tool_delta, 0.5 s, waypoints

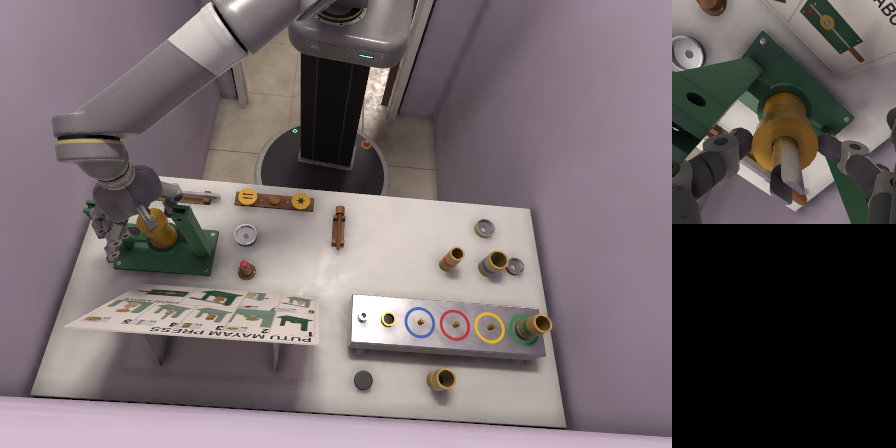R -324 792 364, -1 100 0, -81 0 -58, 57, tips 0 -40 175, 30 99 175, 0 40 177, -30 95 175. Base. Camera 1771, 7 90 42, 100 -8 0

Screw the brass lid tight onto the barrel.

R500500499500501402506t500497500i500514491m500502500r500516491 B500500500
